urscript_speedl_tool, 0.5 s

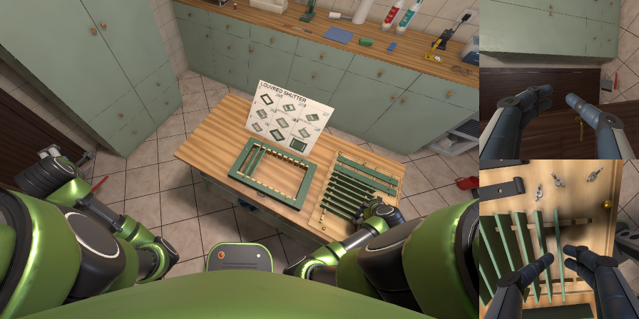R 529 844 182, 0 100 -1, -50 0 -86, 14, tips 0 -16 145, 12 14 146, -12 15 147. L -583 509 304, -71 26 66, 16 96 -21, 20, tips 0 19 146, 12 -18 147, -12 -18 147. Base. Camera 931, 0 87 49, 100 0 0

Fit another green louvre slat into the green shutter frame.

speedl(in_tool([-0.001, -0.002, 0.064, 0.01, -0.01, 0.00]), a=5) # right
rq_move(227) # right
set_thumb([0.000, 0.000, 0.000]) # right
set_index([0.000, 0.000, 0.000]) # right
set_middle([0.000, 0.000, 0.000]) # right
speedl(in_tool([0.000, 0.000, 0.000, 0.00, 0.00, 0.00]), a=5) # left
rq_move(215) # left
set_thumb([0.000, 0.000, 0.000]) # left
set_index([0.000, 0.000, 0.000]) # left
set_middle([0.000, 0.000, 0.000]) # left
set_base([0.000, 0.000, 0.000])
